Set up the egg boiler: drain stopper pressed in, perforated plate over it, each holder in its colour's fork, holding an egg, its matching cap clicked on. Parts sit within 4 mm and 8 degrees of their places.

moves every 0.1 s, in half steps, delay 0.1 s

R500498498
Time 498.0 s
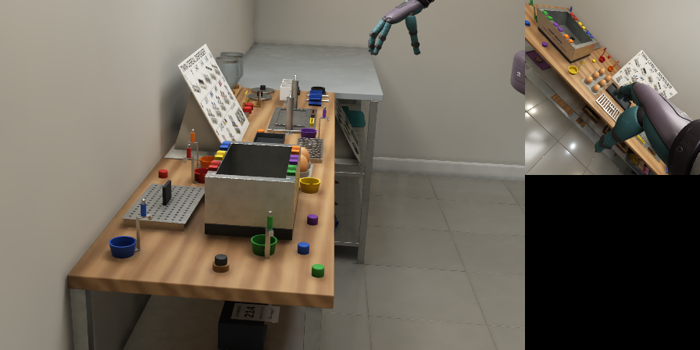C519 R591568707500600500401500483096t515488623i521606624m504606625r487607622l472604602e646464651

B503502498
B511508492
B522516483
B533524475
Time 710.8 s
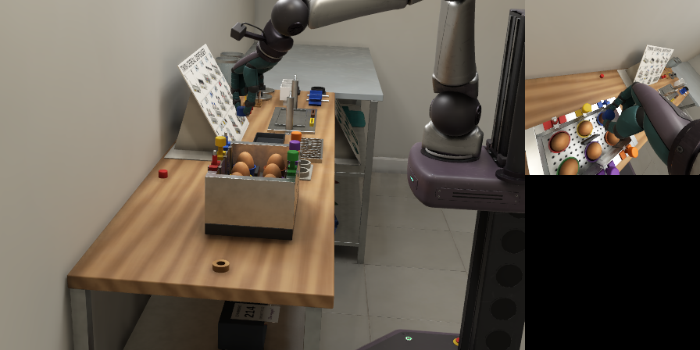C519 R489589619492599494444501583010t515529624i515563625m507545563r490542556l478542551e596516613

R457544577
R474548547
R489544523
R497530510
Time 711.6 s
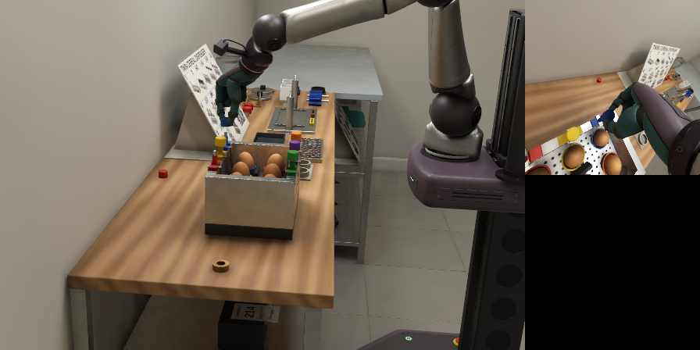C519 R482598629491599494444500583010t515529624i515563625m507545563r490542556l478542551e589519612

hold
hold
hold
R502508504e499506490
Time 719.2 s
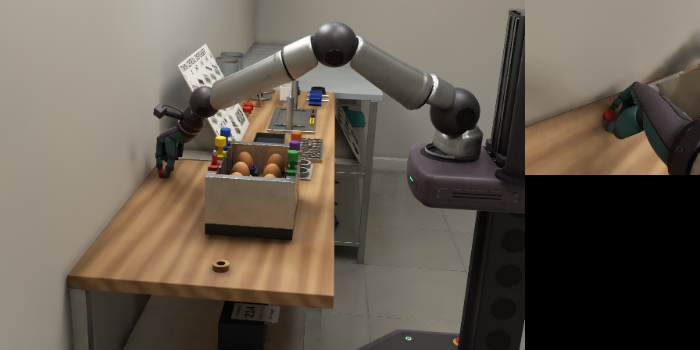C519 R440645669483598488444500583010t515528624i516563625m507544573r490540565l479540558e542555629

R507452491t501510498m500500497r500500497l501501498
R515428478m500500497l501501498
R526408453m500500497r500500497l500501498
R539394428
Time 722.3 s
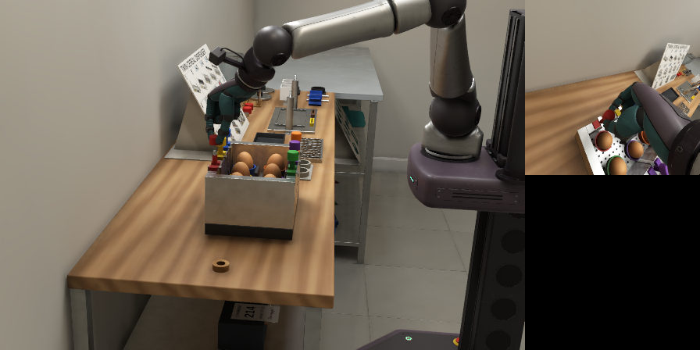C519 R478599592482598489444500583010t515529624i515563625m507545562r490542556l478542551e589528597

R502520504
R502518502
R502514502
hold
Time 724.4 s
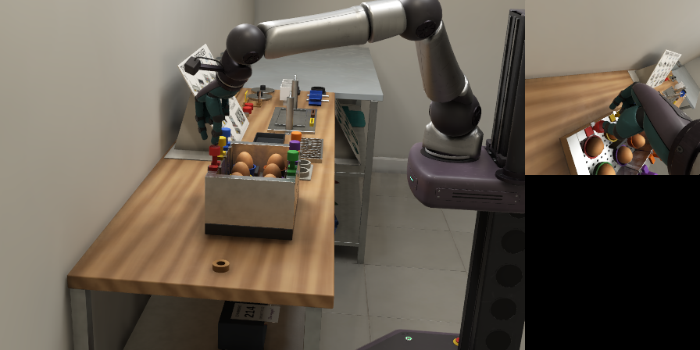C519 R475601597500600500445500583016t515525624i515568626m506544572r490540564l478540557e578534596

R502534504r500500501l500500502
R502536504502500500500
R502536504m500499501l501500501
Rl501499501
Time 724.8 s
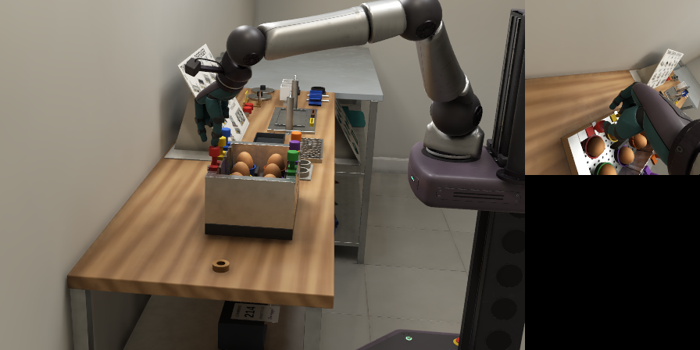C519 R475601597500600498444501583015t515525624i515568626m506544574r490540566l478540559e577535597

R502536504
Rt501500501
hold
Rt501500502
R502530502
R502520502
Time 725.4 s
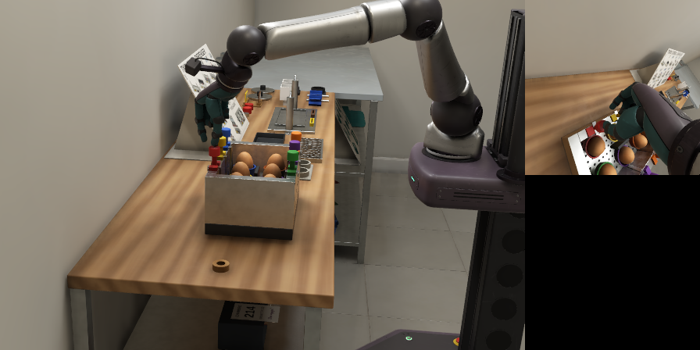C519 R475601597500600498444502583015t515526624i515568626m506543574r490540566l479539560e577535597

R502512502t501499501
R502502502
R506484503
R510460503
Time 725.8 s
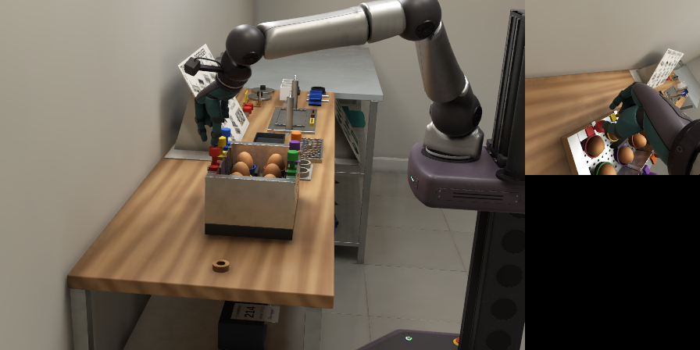C519 R475601597501600499445501583015t515526625i515568626m506543574r490540566l479539560e578535597

R529432510
R558410519
R583408528t500500499
R597414534
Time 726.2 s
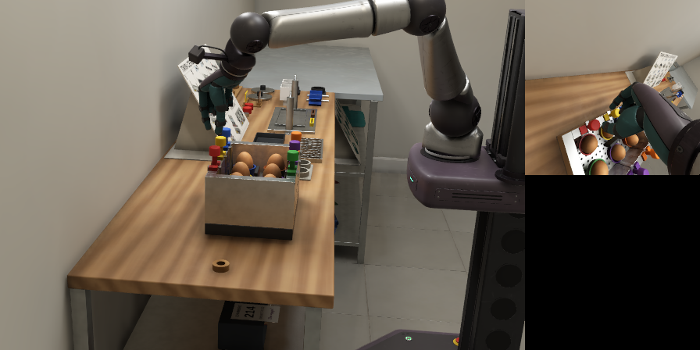C519 R480591598500600500444500583016t516525625i515568626m506543574r490540566l479539560e585528600

R593428533
R581440530t499500500
R564456522
R546468516
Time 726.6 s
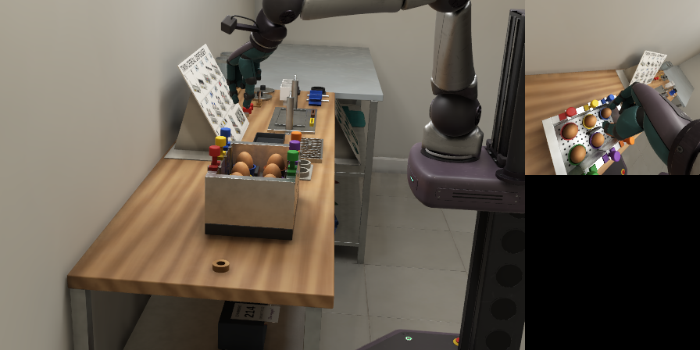C519 R494579603500600500444500583016t515525624i515568626m506543574r490540566l479539560e598519608

R529480511
hold
hold
hold
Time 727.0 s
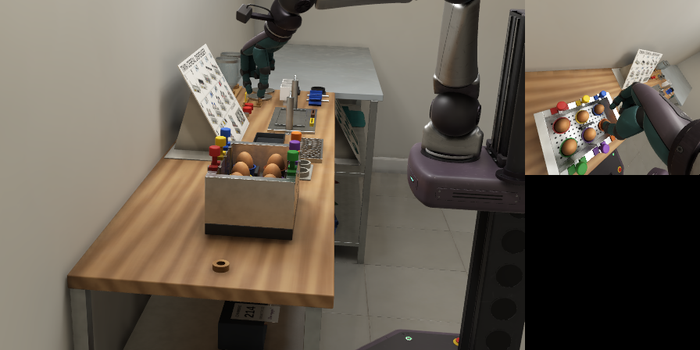C519 R498576605500600500445500583016t515525624i515568626m506543574r490540566l479539560e601517610

hold
hold
hold
hold
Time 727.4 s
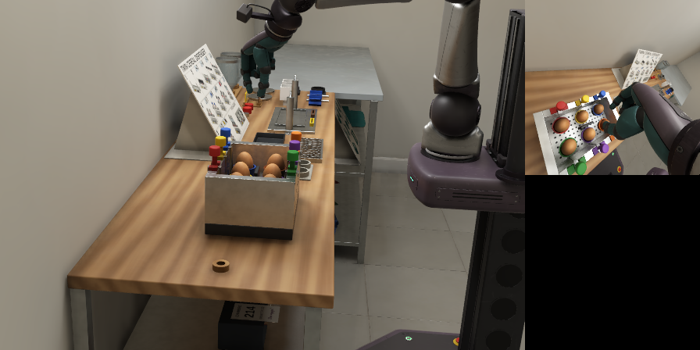C519 R498576605500600500445500583016t515525624i515568626m506543574r490540566l479539560e601517610

hold
hold
hold
hold
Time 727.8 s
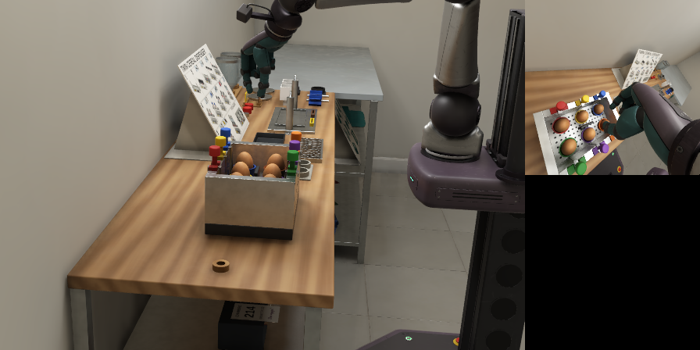C519 R498576605500600500445500583016t515525624i515568626m506543574r490540566l479539560e601517610

done
